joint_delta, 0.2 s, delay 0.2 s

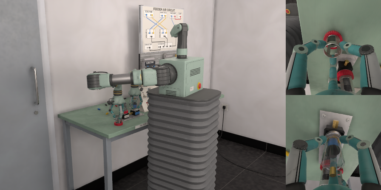R joints 76 28 -84 110 115 -114 -31, 445 -91 73, 0 0 -100, -86 50 0, 34, tips 0 -26 147, 21 12 147, -21 13 147. L joints 85 35 -100 117 -129 96 84, 422 134 60, 0 0 -100, 86 50 0, 35, tips 0 24 145, 23 -13 146, -22 -14 146. Torso joints 380. Base. Camera -713 1504 632, 55 -80 -23, -83 -56 0

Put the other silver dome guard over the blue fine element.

R498500500500498501499514t500495500i507504500m494503500 L500500500500500500500485t500475487i468520478m532519478 B500500500
